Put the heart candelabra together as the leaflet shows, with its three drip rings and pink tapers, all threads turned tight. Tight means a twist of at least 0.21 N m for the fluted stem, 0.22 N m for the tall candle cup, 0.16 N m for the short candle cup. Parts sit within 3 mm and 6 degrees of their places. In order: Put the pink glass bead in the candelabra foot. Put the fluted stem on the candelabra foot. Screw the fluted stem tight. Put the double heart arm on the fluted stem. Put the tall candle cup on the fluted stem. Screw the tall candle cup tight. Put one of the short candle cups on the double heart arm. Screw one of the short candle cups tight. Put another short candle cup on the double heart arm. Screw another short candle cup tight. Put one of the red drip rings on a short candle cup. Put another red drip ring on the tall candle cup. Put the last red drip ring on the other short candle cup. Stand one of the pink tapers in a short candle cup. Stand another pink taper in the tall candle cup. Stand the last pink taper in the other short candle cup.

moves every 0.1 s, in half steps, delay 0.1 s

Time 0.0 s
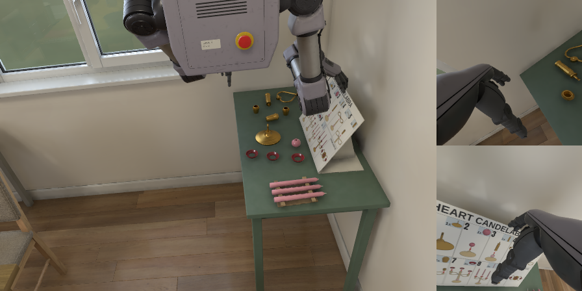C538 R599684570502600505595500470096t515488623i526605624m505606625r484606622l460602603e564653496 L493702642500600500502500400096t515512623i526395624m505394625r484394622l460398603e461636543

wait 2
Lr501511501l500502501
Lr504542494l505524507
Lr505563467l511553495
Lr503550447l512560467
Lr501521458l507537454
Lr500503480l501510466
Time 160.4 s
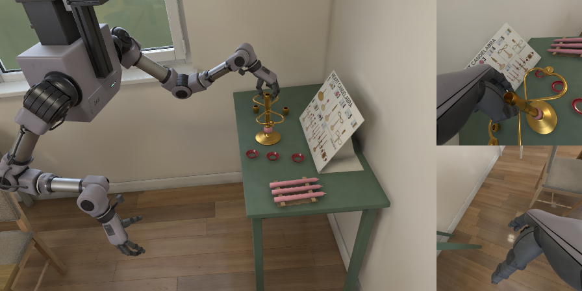C538 R404740437548575545505548413096t515488623i526605624m505606625r484606622l460602603e301681463 L535698584500600501407500538028t516476624i522433625m505434625r488457556l472460551e439681596

L498508501498532501500
L498508501500532500500
L498508501501532502500
L498508501499534503500
L498508501499532503500
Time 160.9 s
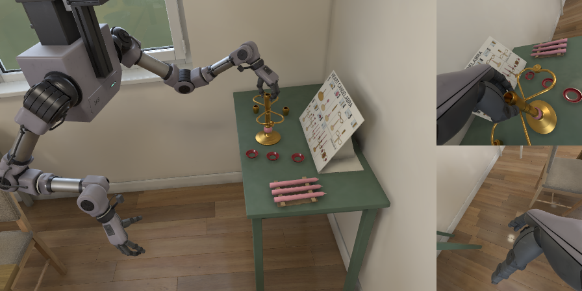C538 R404740437548575545505548413096t515488623i526605624m505606625r484606622l460602603e301681463 L535698584500600501422499563028t516476624i522433625m505434625r488457555l472460551e443677600

L498506501500532500500
L498508501500532500500
L498508501499532503500
L498506501499532503500
L498506501501534502500
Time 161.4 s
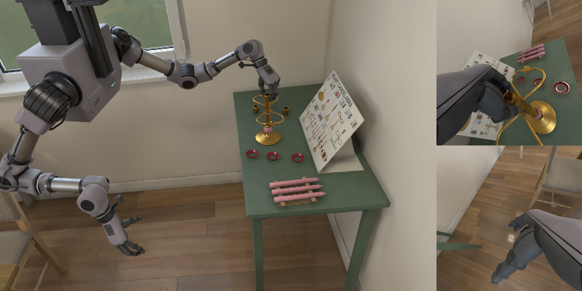C538 R404740437548575545505548413096t515488623i526605624m505606625r484606622l460602603e301681463 L535698584500600500444500583028t516475624i522432625m505434625r488457555l472460551e447672600

L498508501501534502500
L500508500501532502500
L498506501501530502500
L498506501500532500500t502465487i499519494m500515494l500499500
L498508501500532500500
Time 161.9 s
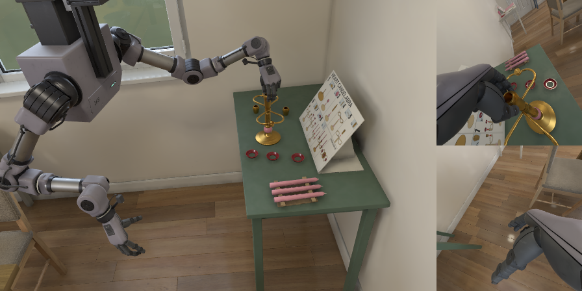C538 R404740437548576545505548413096t515488623i526605624m505606625r484606622l460602603e301681463 L535698584499600500471499596028t516475624i522432626m505434625r488457555l472460551e454665598

L498508501501532502500
L500506500501532502500
L500506500501532502500
L498508501501532502500
L500506500501532502500
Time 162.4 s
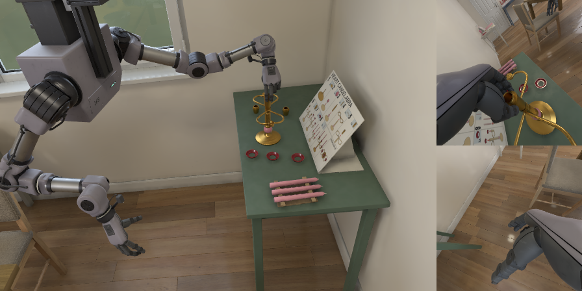C538 R404740437548576545505548413096t515488623i526605624m505606625r484606622l460602603e301681463 L535698584499600500500500600028t516475624i522432626m505433625r488457555l472459551e461655593

L498506501502522499500
L498506501502510499500
hold
hold
L500500500500500500500
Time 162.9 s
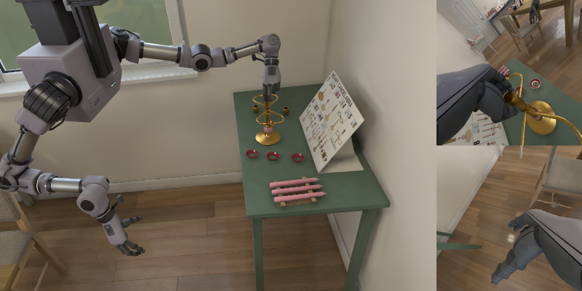C538 R404740437548576545505548413096t515488623i526605624m505606625r484606622l460602603e301681463 L535698584499600500516500599028t516475624i522432626m505433625r488457555l472459551e466647589

hold
hold
hold
L500500500
hold
hold
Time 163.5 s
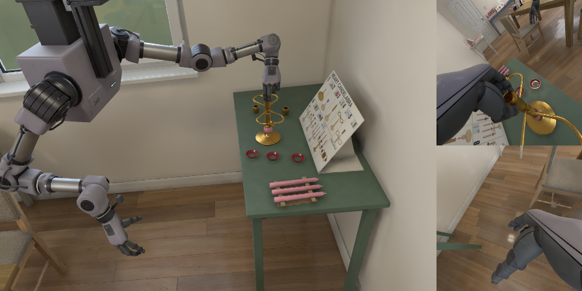C538 R404740437548576545505548413096t515488623i526605624m505606625r484606622l460602603e301681463 L535698584499600500516500599028t515475624i522432626m505433625r488457555l472459551e466647589

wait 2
L500504500t501480494i499511497m500509497
L500506500501498502500t500498500i500501500m500501500
L500506500503496501500t500501500i500499500m500499500
L500506500502494499500
L500506500500488500500t500500499i500499500m500499500
L501504502500476500500t500501500m500499500
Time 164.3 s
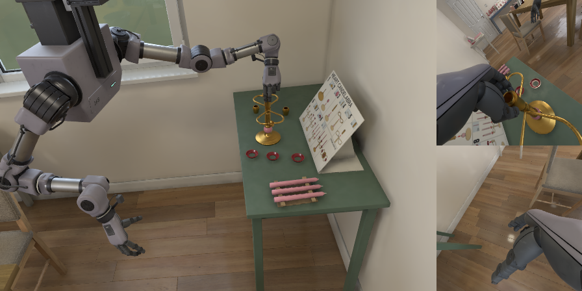C538 R404740437548576545505548413096t515488623i526605624m505606625r484606622l460602603e301681463 L535698584499600501514499599032t515478624i522430626m505432625r488457555l472459551e465649590

L501502502500452500500t500504500i500496500m500496500
L498502501500432500500t500505500i501494499m500493500r500502504l500502503
L497502499500418500500t500503500m500495500r500501505l501503505
L499500498499408498500i500498500r500500507l501502506
L499500498501404497500i500501500r500501506l500501505
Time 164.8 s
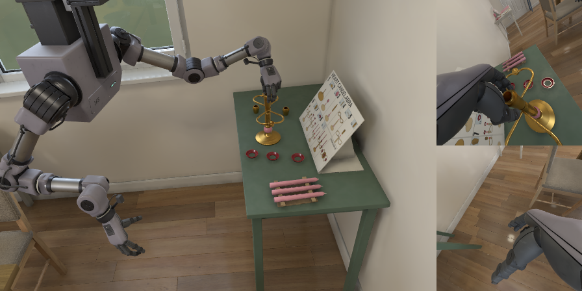C538 R404740437548576545505548413096t515488623i526605624m505606625r484606622l460602603e301681463 L535699584498600501465498594042t515482624i523424625m505425625r488459559l473461554e453666598

L500502500501404497500t500499500r500501505
L499502498499402498500r500501503l500500502
L499500498500404500500
L502500499502402499500
L502502499502404499500
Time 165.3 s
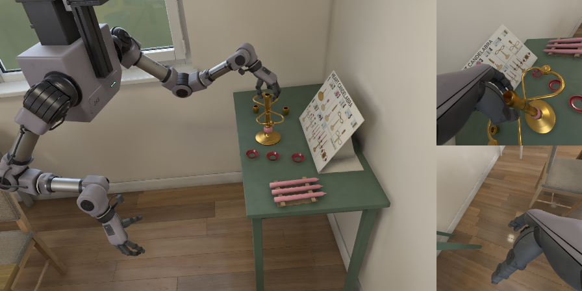C538 R404740437548576545505548413096t515488623i526605624m505606625r484606622l460602603e301681463 L535699584499600500405499532041t515481624i523425625m505425625r489460566l473462559e439682595

L502500499503402501500
L500500500504404499500
L501500497504428499500
L501500497503466501500
L500500500
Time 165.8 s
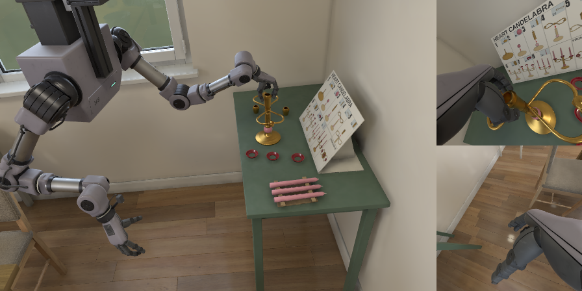C538 R404740437548576545505548413096t515488623i526605624m505606625r484606622l460602603e301681463 L535699584500600500413500452041t515481624i523425625m505425625r489460566l473462559e440684575

hold
hold
hold
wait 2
L499500498
hold
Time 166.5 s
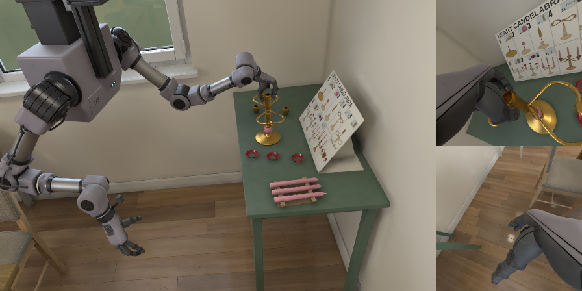C538 R404740437548576545505548413096t515488623i526605624m505606625r484606622l460602603e301681463 L535699584499600500414500448041t515481624i523425625m505425625r489460566l473462559e440684574

hold
Lt500501500
L500500500500502500500t500497500i500503500m500504500
L500496500500504500500t500496500i500504500m500505500
L499496503499504498500i500504500m500505500
L501498502499504498500t500496500i500504500m500505500
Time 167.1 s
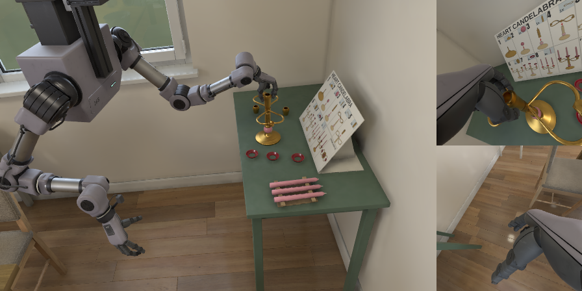C538 R404740437548576545505548413096t515488623i526605624m505606625r484606622l460602603e301681463 L535699584499600500414500450037t515479624i523428625m505428625r489460566l473462559e440684574

L500500500500506500500i500504500m500505500
L500502500500508500500t500501500i500499500m500502500
L500506500500512500500t501487497i500506498m500506497r500500499l500500499
L499508498500516500500t502473492i499513497m500512495r500500497l500500497
L499508498500520500500t503464487i499517495m500516493
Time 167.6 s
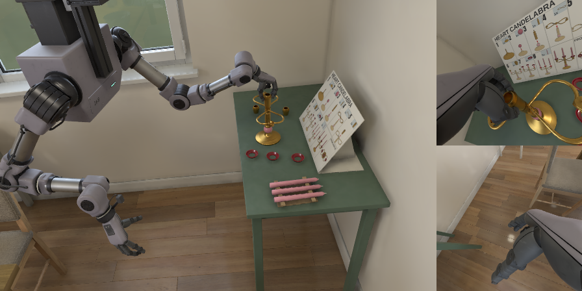C538 R404740437548576545505548413096t515488623i526605624m505606625r484606622l460602603e301681463 L535699584500600500410500456031t515477624i523430625m505433625r489460566l473462559e439685576

L500508500500526500500t503466487r500500497l500500498
L500508500498532501500t504465487i499517495m500517493r500500497l500500498
L500508500498534501500l500500498
L500508500500532500500r500500497l500500498
L497508499500532500500
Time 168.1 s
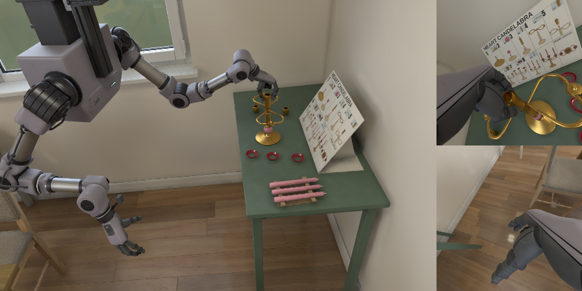C538 R404740437548575545505548413096t515488623i526605624m505606625r484606622l460602603e301681463 L535699584500600500402500479028t515476624i522432625m505434624r489460561l473462555e438685582

L497508499500532500500m500516494r500499497l500499498
L500508500499532503500
L500506500499532503500
L497508499500532500500r500499498l500499498
L497508499500532500500
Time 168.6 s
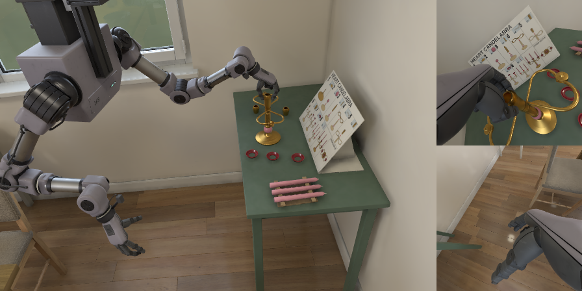C538 R404740437548575545505548413096t515488623i526605624m505606625r484606622l460602603e301681463 L535699584500600500400499508028t515476624i522432625m505434625r488459557l473461553e438684589

L498506501498532501500
L498508501498532501500
L498508501500532500500
L499508498500532500500
L500508500498532501500
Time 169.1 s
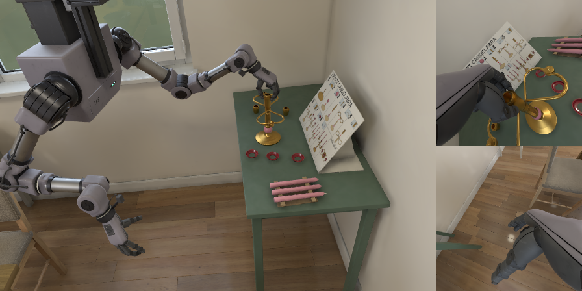C538 R404740437548575545505548413096t515488623i526605624m505606625r484606622l460602603e301681463 L535699584500600501407500537028t515475624i522432625m505434625r488458556l472461551e439682596

L498508501498532501500
L497508499500532500500
L498506501501532502500
L498508501499532503500
L498508501498532501500
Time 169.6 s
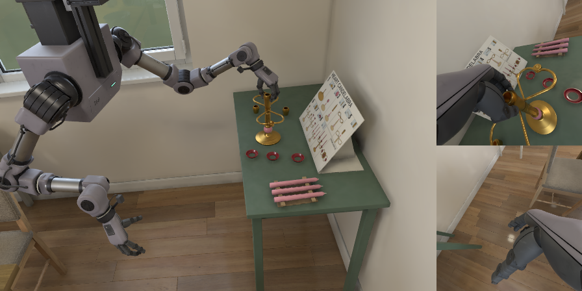C538 R404740437548575545505548413096t515488623i526605624m505606625r484606622l460602603e301681463 L535699584500600501422500562028t515475624i522432625m505434625r488458556l472461551e442678600

L498508501500532500500
L497508499501532502500
L498506501501532502500
L498508501498532501500
L498508501498532501500
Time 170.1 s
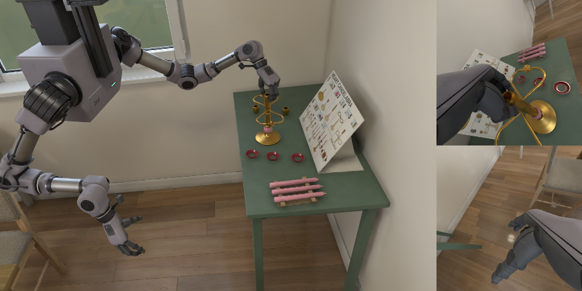C538 R404740437548575545505548413096t515488623i526605624m505606625r484606622l460602603e301681463 L535699584500600501443500582028t515475624i522432625m505434625r488458556l472461551e447673601

L498506501501532502500
L497508499501532502500
L497508499500532500500
L498508501500532500500
L498508501501534502500
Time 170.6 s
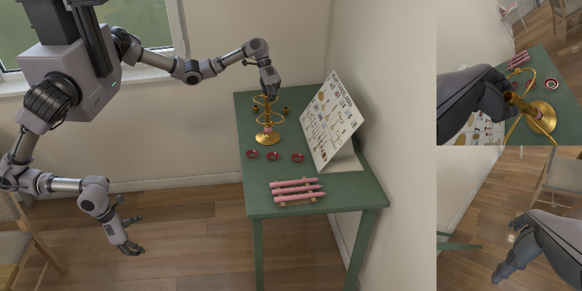C538 R404740437548575545505548413096t515488623i526605624m505606625r484606622l460602603e301681463 L535699584501600500469500595028t515475624i522432625m505434625r488458556l472461551e453666598

L498506501501532502500
L498508501501532502500
L498508501501532502500
L498506501501532502500
L498506501501532502500
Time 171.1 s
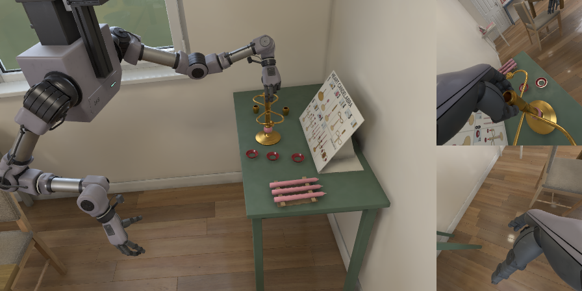C538 R404740437548575545505548413096t515488623i526605624m505606625r484606622l460602603e301681463 L535699584500600500499500600028t516475624i522432625m505434625r488458556l472461551e460657593

L497506499500524500500
hold
hold
L498508501501502502500
hold
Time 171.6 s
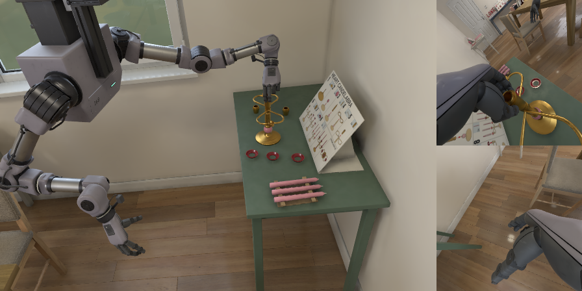C538 R404740437548575545505548413096t515488623i526605624m505606625r484606622l460602603e301681463 L535699584501600500515500599028t516475624i522432625m505434625r488458556l472461551e465649590

hold
L500500500500500500500
hold
L500502500
hold
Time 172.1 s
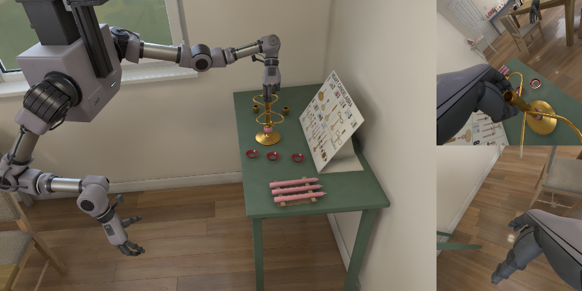C538 R404740437548576545505548413096t515488623i526605624m505606625r484606622l460602603e301681463 L535699584500600500516500599028t516475624i522431625m505434625r488458556l472461551e466647590

hold
L500500500
Lt502465486r500499500l500499500
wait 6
L500504500500498500500t502473491i499513496m500512495
L498508501t500491498i500505499m500504499
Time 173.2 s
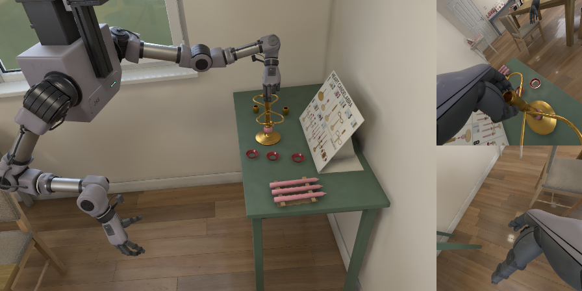C538 R404740437548576545505548413096t515488623i526605624m505606625r484606622l460602603e301681463 L535699584500600500516500599028t515475624i522431625m505434625r488457556l472460551e466647590

L497508499500496500500t500501500i500499500m500499500
L497508499501494502500
L498506501501488502500
L500504500500476500500t500500499i500499500m500499500
L498502501502452499500t500502500i500497500m500497500
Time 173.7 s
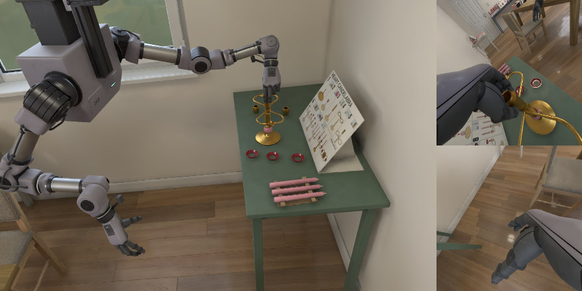C538 R404740437548576545505548413096t515488623i526605624m505606625r484606622l460602603e301681463 L535700584500600500510500599032t515477624i523430625m505432625r488457556l472460551e464651591

L498502501500430500500t500506500i501494500m500493500r500501503l500501502
L497502499500414500500t500505500m500493499r500503506l500501504
L499500498499406498500t500502500i500497500m500496500r500503507l500501504
L499500498499402498500i500501500m500499500r500501506l500501505
L499500498499402498500m500501500r500500504
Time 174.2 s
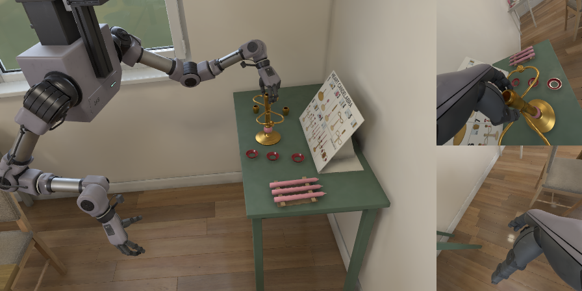C538 R404740437548576545505548413096t515488623i526605624m505606625r484606622l460602603e301681463 L535700584499600501448499585044t515482624i523423625m505424625r489460561l473461555e448672600

L501500497499402498500m500501500r500500503l500501503
L502500499499404498500l500501502
L500502500500406500500
L500502500502402499500
L502500499503402501500
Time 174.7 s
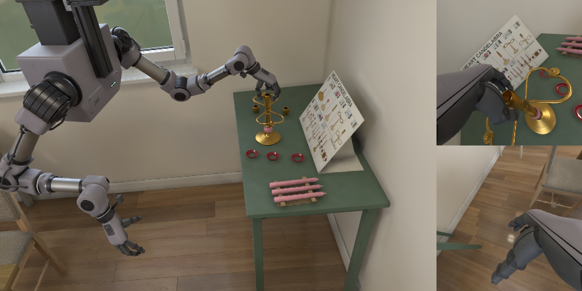C538 R404740437548576545505548413096t515488623i526605624m505606625r484606622l460602603e301681463 L535700584500600499401500513042t515482624i523425625m505425625r489460566l473462559e437684591

L501500497503402501500
L501500497503432501500
L499500498503470501500
hold
hold
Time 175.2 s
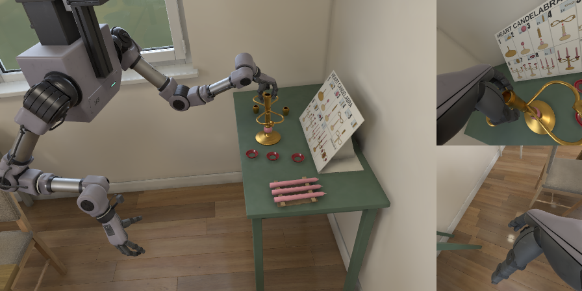C538 R404740437548576545505548413096t515488623i526605624m505606625r484606622l460602603e301681463 L535700584500600499415500448042t515482624i523425625m505425625r489460566l473462559e439685575

L502500499
L502498499501502502500t500497500i500503500m500504500
L502494499501504502500t500496500i500504500m500505500
L502494499501504502500i500504500m500505500
L500496500500504500500t500497500i500504500m500505500
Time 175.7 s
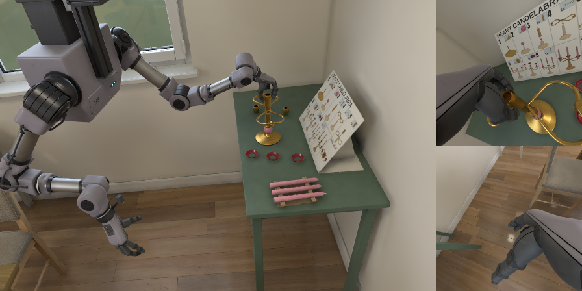C538 R404740437548576545505548413096t515488623i526605624m505606625r484606622l460602603e301681463 L535699584499600500414500449037t515479624i523427625m505428625r489460566l473462559e440684574

L500498500500506500500t500497500i500504500m500505500
L500500500500508500500t500497500i500504500m500501500
L500504500500512500500t501492499i500504499m500504498
L498508501500516500500t502478494i499510497m500510495r500500497l500500498
L498510501500524500500t503466488i499516495m500516493
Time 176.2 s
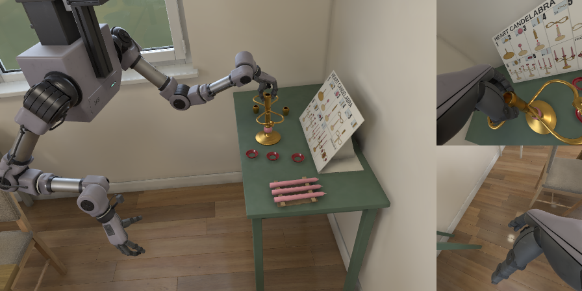C538 R404740437548576545505548413096t515488623i526605624m505606625r484606622l460602603e301681463 L535699584500600501411500455031t515477624i522431625m505432625r489460566l473462559e440684576

L500508500498528501500t503466487i499516495r500500497l500500497
L500508500498532501500t503465487i499517495m500516494r500500497
L500508500500532500500l500500498
L500508500500532500500r500500497l500500498
L498508501498532501500r500499497l500500498
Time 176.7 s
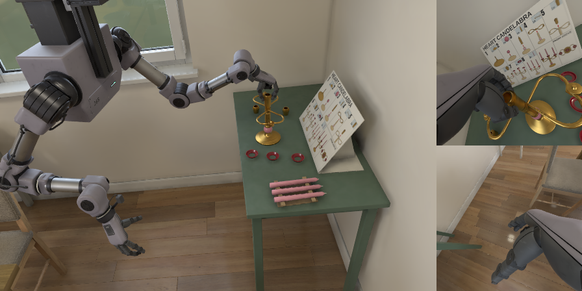C538 R404740437548575545505548413096t515488623i526605624m505606625r484606622l460602603e301681463 L535699584500600501402500479028t515476624i522432625m505434624r489460561l473462556e438685582

L498506501498532501500
L500506500500532500500r500499498l500499498
L500508500500532500500
L498508501500532500500t504465486r500499498l500499498
L498508501498532501500
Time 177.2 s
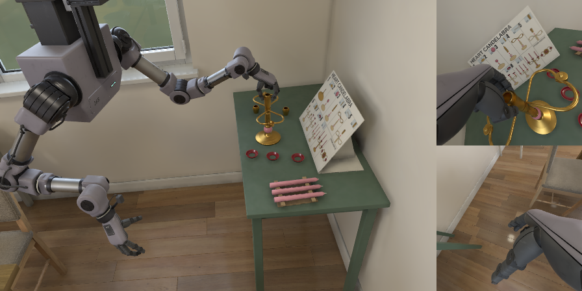C538 R404740437548575545505548413096t515488623i526605624m505606625r484606622l460602603e301681463 L535699584500600501400500508028t514476624i522432625m505434624r488459557l473462553e438684589

L500508500498532501500
L500506500500532500500m500515495r500499499l500499499
L500506500500532500500
L500508500500534500500
L500508500499532503500
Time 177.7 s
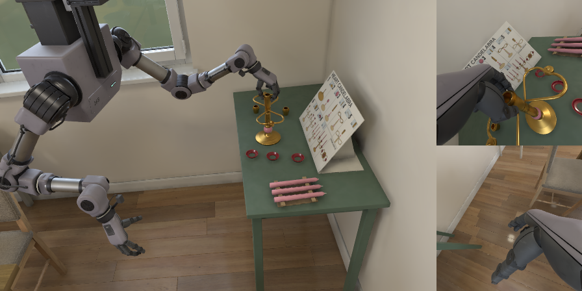C538 R404740437548575545505548413096t515488623i526605624m505606625r484606622l460602603e301681463 L535699584500600501407500537028t515476624i522432625m505434625r488457555l472460551e439682596

L500506500499532503500
L500506500498532501500
L500508500500532500500
L500508500500532500500
L500506500498534501500
